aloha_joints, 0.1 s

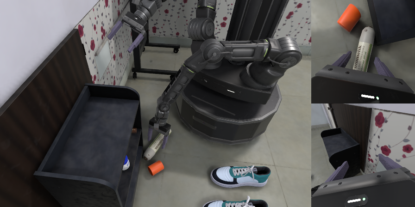R joints 15 -36 -23 143 41 13 83, 414 -431 561, 86 -11 -50, 1 -97 23, 110. L joints -59 100 -27 67 8 23 -127, 471 -184 46, 26 2 -97, 4 -100 -1, 84. Torso joints 9. Camera 1013 201 1027, -57 -41 -71, -58 81 0
[-1.022, 1.751, -0.468, 1.164, 0.134, 0.406, -2.209, 0.76, 0.264, -0.628, -0.400, 2.487, 0.711, 0.230, 1.456, 1.00, 0.009]

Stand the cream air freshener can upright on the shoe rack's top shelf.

[-0.995, 1.811, -0.471, 1.095, 0.127, 0.400, -2.198, 0.41, 0.262, -0.628, -0.402, 2.488, 0.711, 0.229, 1.455, 1.00, 0.009]
